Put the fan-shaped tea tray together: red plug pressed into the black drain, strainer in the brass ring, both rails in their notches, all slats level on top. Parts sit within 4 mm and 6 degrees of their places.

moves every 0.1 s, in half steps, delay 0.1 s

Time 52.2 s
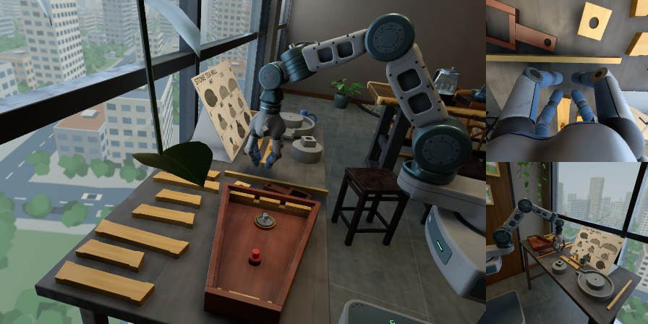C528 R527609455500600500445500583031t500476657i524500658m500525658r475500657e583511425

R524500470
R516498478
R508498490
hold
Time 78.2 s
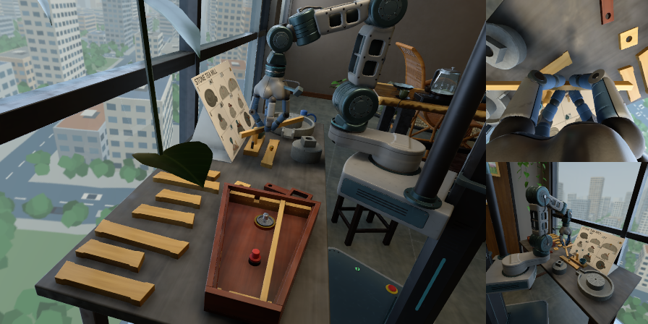C528 R526588469500600501400500498017t500482657i518500657m500518657r482500657e593496475

R469500368497474501500
R472500366499476502500i487499493m499487493r515499493
R475500365500476500500i487499494m499487494r515499493
R475500365498476499500i487499494m499487494r515499493
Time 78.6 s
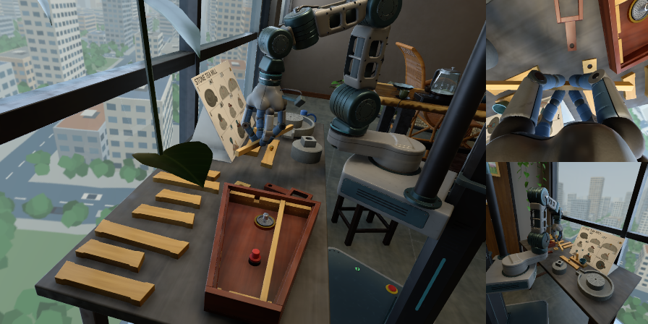C528 R519588437500600501403500477017t500482657i518500656m500518657r482500657e583497464

R476500366498478499500i487499494m499487494r515499493
R478498367499478502500i487499493m499486493r515499492
R481498365499480502500i487499493m499486493r515499492
R481500365497480501500i487499493m499486493r515499492
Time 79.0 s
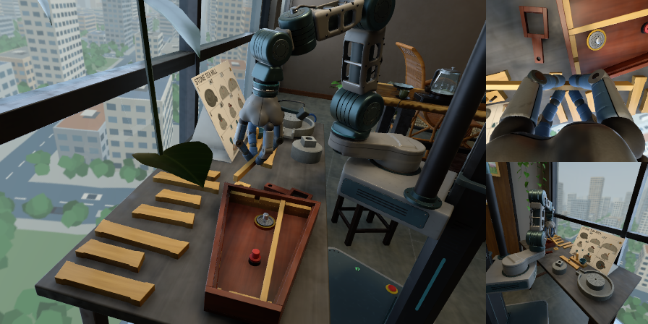C528 R515587412500600501407500464017t500482657i518500656m500518657r482500657e573499448

R481500365498482499500i487499494m499486494r515499493
R481500365499482502500i487499494m499486494r515499493
R480500367499484502500i487499494m499487494r515499493
R481500372499486502500i487499493m498486493r515499492
